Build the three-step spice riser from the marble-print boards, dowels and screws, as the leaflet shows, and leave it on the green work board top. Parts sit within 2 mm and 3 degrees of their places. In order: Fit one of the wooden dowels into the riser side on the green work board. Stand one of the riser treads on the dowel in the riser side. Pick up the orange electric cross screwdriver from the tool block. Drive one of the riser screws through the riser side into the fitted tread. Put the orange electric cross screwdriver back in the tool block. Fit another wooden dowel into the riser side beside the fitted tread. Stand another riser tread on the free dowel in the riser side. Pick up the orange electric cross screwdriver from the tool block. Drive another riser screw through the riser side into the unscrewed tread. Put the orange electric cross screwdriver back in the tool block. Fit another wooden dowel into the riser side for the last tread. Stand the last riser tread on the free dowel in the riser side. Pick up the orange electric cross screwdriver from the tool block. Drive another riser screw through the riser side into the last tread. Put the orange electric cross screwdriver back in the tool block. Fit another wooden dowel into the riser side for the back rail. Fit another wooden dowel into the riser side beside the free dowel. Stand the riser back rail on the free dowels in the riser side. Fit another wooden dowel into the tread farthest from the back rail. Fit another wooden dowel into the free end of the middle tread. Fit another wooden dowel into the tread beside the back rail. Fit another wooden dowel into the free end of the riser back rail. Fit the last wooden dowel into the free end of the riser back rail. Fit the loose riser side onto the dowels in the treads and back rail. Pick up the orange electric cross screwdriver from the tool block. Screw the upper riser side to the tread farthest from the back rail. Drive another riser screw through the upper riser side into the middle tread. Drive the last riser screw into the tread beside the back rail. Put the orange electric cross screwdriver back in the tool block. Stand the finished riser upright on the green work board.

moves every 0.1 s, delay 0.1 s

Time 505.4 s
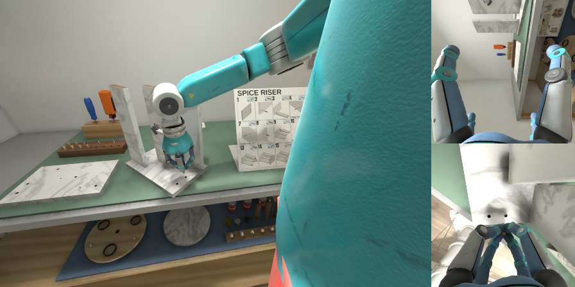C530 R475580351504599511598494520002t500493623i508500624m500508623r493500623e540500356 L418572256477498597569570518126t500586615i586500615m500414615r414500615e454549141 E441530

R502500509500491500500t501512493i479499486m503481488r516499490e505504499
R502499506500494500500t501512493i479499486m503481488r516499490e504503499
R502499504501496500500t501512493i479499486m503481488r516499490
R501499501t501512493i479499486m503481488r516499490
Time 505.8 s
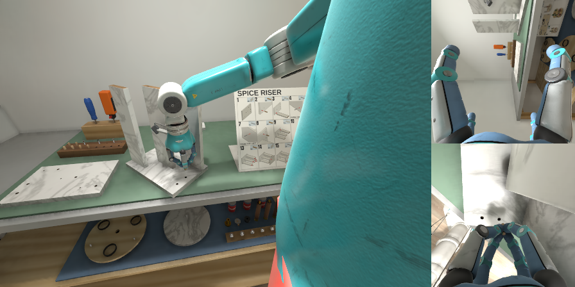C530 R476580354503599512595494531002t500493623i508500624m500508623r493500623e543502355 L418572256477498597569570518126t500586615i586500615m500414615r414500615e454549141 E441530

Rt501512493i479499486m503481489r516499490
Rt501512493i479499486m503481489r516499490
Rt501512493i479499486m503481488r516499490
Rt501512493i479499486m503481488r516499490
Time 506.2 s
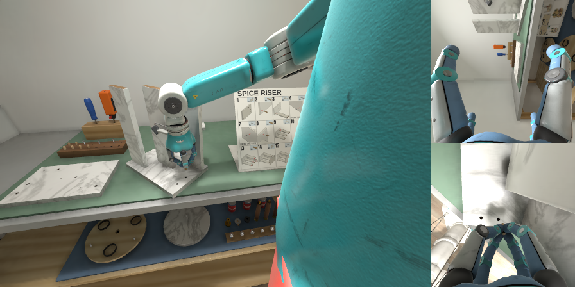C530 R476580355502599512594494532002t500493623i508500624m500508623r493500623e543502355 L418572256477498597569570518126t500586615i586500615m500414615r414500615e454549141 E441530

Rt501512493i479499486m503481488r516499490
Rt501512493i479499486m503481488r516499490
Rt501512493i479499486m503481488r516499490
Rt501512493i478499486m503481488r516499490
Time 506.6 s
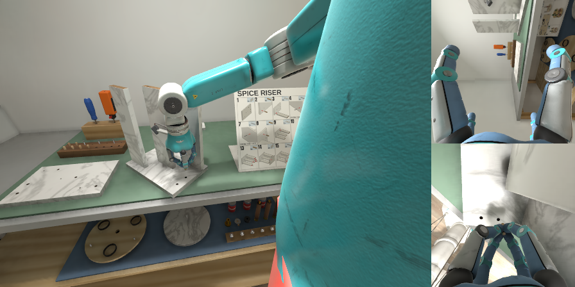C530 R476580355502599512594494532002t500493623i508500624m500508623r493500623e543502355 L418572256477498597569570518126t500586615i586500615m500414615r414500615e454549141 E441530

Rt501512493i478499486m503481488r516499490
Rt501512493i478499486m503481488r516499490
Rt501512493i478499486m503481488r516499490
R501498499499500500500t501512493i478499485m503481487r516499490
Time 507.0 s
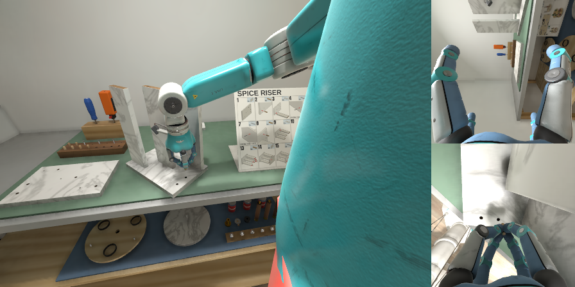C530 R476580355502599512594494532002t500493623i508500624m500508623r493500623e543502355 L418572256477498597569570518126t500586615i586500615m500414615r414500615e454549141 E441530

Rt501512493i478499485m503481487r516499490
Rt501512493i478499485m503481487r516499490
Rt501512493i478499485m503481488r516499490
Rt501512493i478499485m503481488r516499490
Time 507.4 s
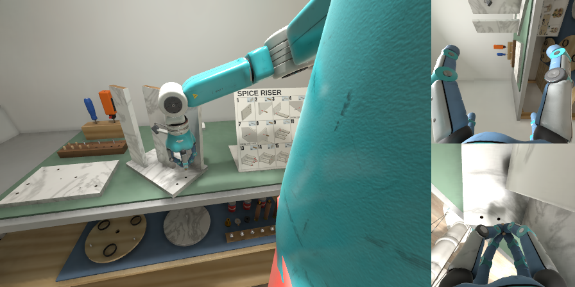C530 R476580354502599512594494532002t500493623i508500624m500508623r493500623e543502355 L418572256477498597569570518126t500586615i586500615m500414615r414500615e454549141 E441530

Rt501512493i478499485m503481488r516499490
Rt501512493i478499485m503481488r516499490
Rt501512493i478499485m503481488r516499490
Rt501512493i478499485m503481488r516499490
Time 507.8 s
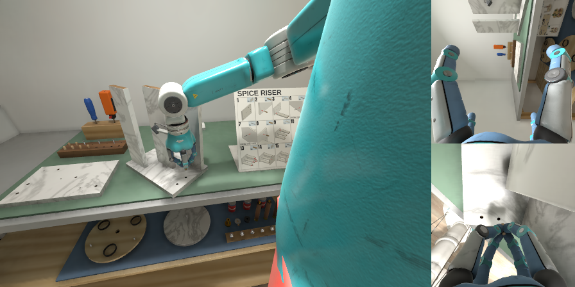C530 R476580354502599512594494532002t500493623i508500624m500508623r493500623e543502355 L418572256477498597569570518126t500586615i586500615m500414615r414500615e454549141 E441530

Rt501512493i478499485m503481488r516499490
Rt501512493i478499485m503481488r516499490
R500500500t501514492i476499483m503479486r518499488
R500502499t501514492i476499483m503479486r519499488
